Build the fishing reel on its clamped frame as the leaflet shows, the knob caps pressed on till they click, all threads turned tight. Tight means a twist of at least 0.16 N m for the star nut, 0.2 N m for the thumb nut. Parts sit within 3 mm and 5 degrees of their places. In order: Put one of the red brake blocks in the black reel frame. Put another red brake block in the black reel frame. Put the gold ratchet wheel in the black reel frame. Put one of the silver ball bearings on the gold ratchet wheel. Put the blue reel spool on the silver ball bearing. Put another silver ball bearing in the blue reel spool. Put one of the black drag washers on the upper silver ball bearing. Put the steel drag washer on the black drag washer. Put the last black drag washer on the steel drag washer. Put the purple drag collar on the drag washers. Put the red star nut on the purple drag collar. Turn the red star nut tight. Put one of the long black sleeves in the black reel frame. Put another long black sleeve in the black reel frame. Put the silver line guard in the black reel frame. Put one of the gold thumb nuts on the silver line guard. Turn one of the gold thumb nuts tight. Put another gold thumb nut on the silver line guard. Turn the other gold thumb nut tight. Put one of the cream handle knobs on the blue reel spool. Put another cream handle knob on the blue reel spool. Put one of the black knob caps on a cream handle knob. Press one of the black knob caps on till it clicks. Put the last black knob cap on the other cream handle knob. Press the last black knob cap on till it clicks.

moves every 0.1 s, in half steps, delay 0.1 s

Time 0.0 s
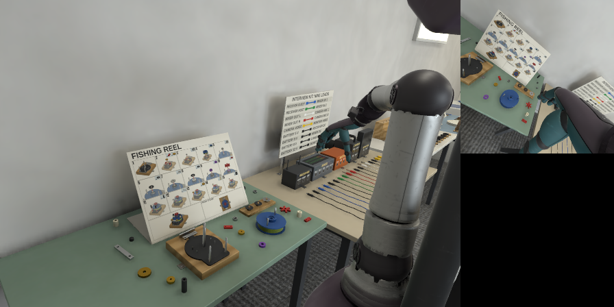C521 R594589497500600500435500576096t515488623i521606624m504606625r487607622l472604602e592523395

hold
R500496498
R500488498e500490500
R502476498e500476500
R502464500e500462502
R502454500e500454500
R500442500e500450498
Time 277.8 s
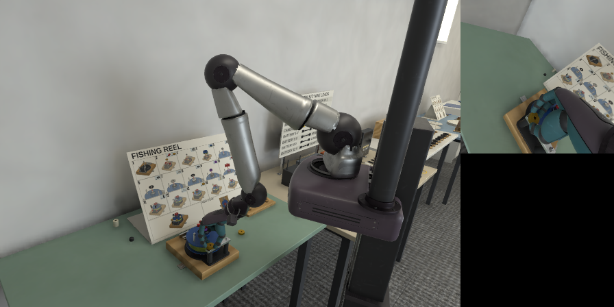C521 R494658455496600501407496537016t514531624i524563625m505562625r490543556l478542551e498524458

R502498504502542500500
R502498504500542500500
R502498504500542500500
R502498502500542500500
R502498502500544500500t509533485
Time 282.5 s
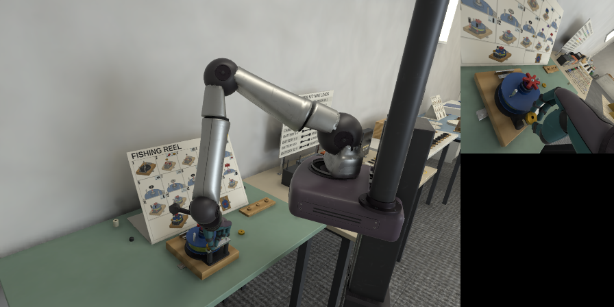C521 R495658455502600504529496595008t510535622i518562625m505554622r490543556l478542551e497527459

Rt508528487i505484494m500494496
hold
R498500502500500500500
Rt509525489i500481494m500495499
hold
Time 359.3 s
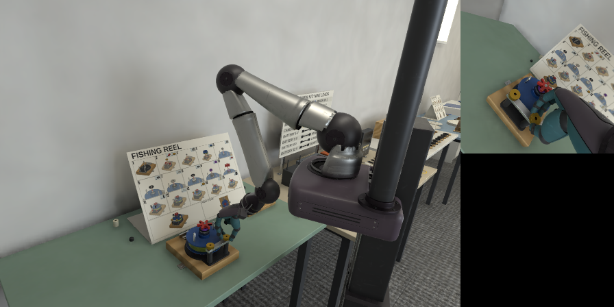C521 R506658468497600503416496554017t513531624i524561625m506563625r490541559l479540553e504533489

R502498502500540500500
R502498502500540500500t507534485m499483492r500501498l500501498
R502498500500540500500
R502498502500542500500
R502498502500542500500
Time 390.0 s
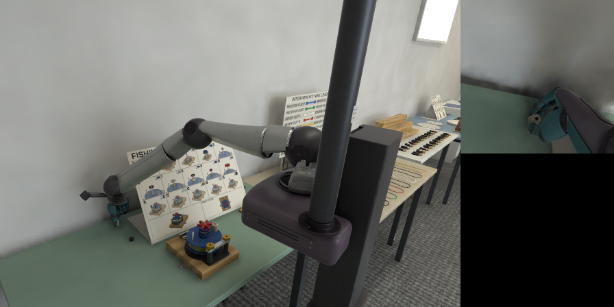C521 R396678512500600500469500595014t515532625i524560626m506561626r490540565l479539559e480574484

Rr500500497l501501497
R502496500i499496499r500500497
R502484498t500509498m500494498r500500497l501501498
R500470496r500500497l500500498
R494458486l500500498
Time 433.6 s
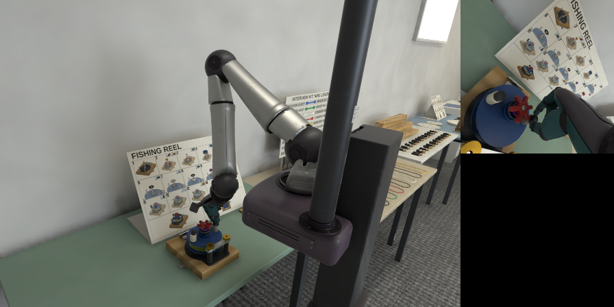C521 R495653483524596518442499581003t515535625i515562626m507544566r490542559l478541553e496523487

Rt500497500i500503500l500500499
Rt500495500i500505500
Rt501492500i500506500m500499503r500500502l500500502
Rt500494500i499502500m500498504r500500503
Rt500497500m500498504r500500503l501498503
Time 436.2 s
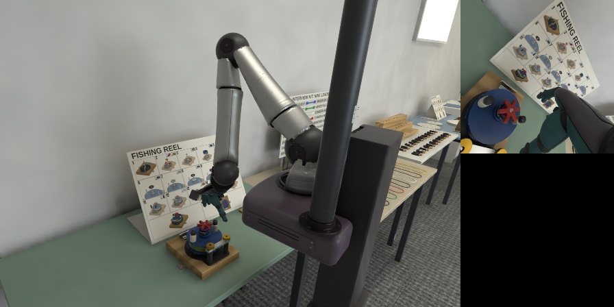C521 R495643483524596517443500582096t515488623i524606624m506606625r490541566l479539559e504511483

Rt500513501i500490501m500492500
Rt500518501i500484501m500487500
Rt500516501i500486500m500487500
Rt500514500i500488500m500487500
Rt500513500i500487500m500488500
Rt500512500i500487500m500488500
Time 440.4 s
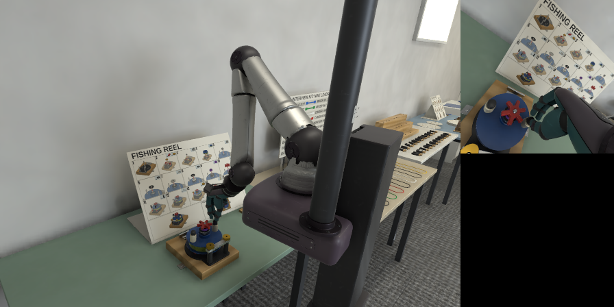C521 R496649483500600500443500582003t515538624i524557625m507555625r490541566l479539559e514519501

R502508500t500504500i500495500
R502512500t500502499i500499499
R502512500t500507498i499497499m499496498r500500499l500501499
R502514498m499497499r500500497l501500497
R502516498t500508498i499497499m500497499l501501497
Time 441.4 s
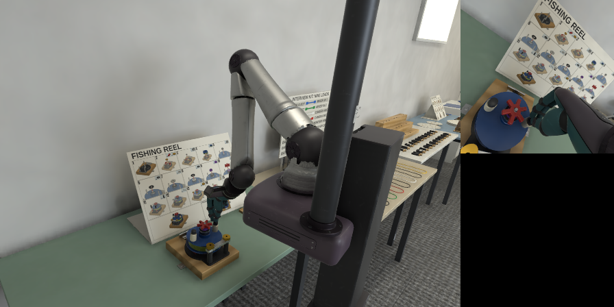C521 R496651484500600500443500582000t515542624i523551625m507549625r490541561l479540555e513521502

hold
hold
hold
R502496496t501508497i500497499r500500499l500501499
R502490496t501509496i500496499m499496498r500501498l500501498
R504486498t501510496i499496499
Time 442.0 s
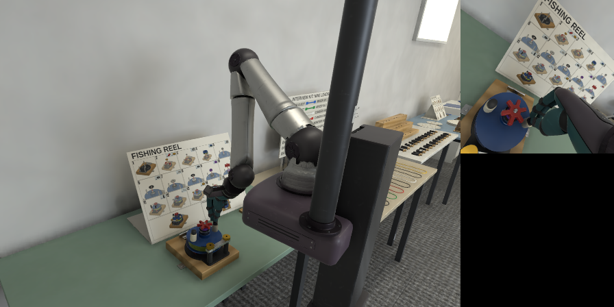C521 R495651484500600500443500582000t516543624i523551625m507550625r490541559l478541554e513520501

R504486498t501511496r499501498l500501498
R502488500r499501498
R502494500
Ri499495498l500500499
Rr500500499
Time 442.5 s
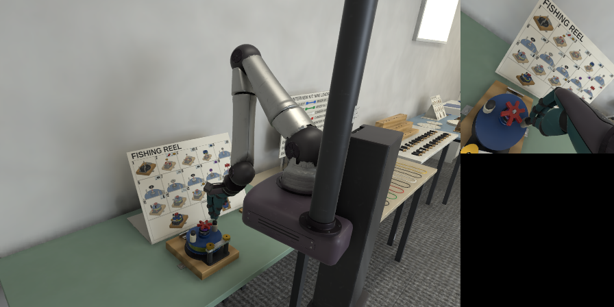C521 R496649484500600500443500582000t515543624i523551625m506550625r490543557l478542551e514518500

hold
R502496500t500506498i499498499m500497499r500501499l500500499
R502478498t500497500i500506501m501506501r500500501l501499501
R502454500t500480502i501520502m500517501r500499504l501498505
R506428502t500468501i501528501m501529501r500496507
R512412504t500472500i500525499m500523500r500498507l501499507
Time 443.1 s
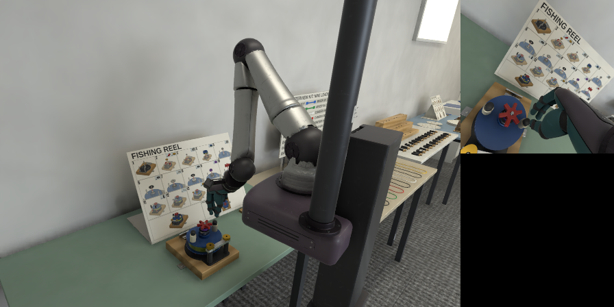C521 R496642484500600500443500582029t515525626i524570627m507567626r490541560l478540555e519509495

R524408510m500517499r500499505
R536412516l500499502
R544428520r500500502l500500501
R544446522
R532470518
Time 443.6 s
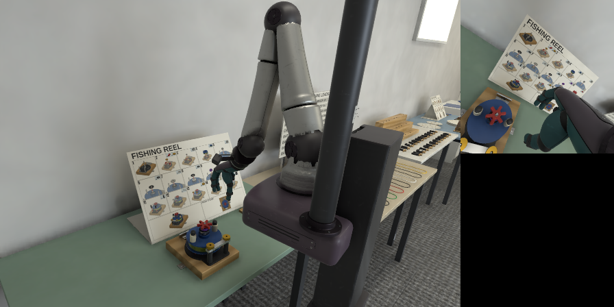C521 R502626487500600500443500582060t515510624i524584625m507584625r490540566l479539559e536490477

hold
hold
hold
hold
hold
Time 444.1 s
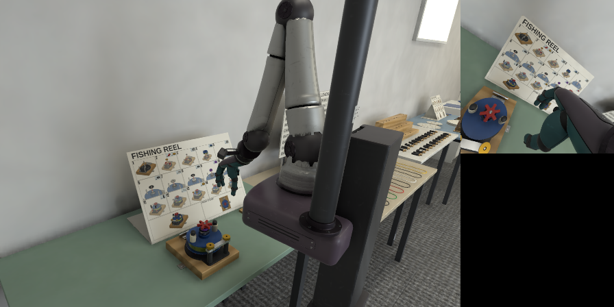C521 R505623488500600500443500582060t515509624i524584625m507584625r490540566l479539560e542486471

hold
hold
hold
hold
hold
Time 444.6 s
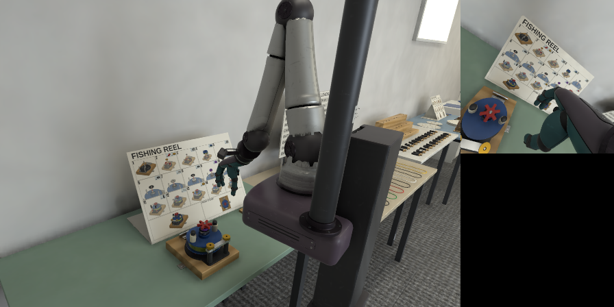C521 R505623488500600500443500582060t515509624i524584625m507584625r490540566l479539560e542486471

hold
hold
hold
hold
hold
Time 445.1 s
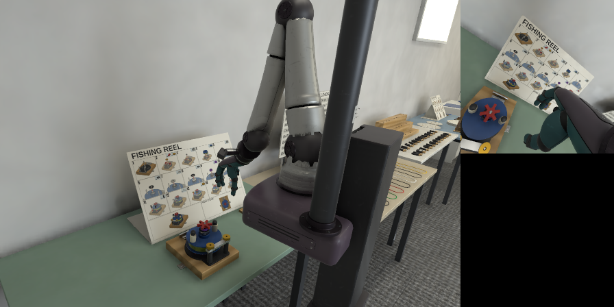C521 R505623488500600500443500582060t515509624i524584625m507584625r490540566l479539560e542486471

done
